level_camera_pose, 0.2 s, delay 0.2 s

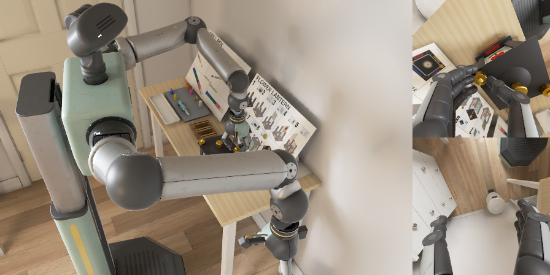R 165 855 491, 0 100 0, -24 0 97, 126, tips 0 -75 145, 23 74 147, 0 74 147, -23 74 147. L 116 1057 1110, 2 100 0, -98 2 21, 19, tips 0 18 143, 23 -15 145, 0 -19 147, -23 -13 145. Base. Camera 1209, 0 67 74, 100 0 0
R541714373500600500476500597126t500500500i500500500m500500500r500500500 L529764527502600500402502521019t500500500i500500500m500500500r500500500 B500500500

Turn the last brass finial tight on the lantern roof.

L529764527501600499461501592004t500490496i500503500m500511497r500502500
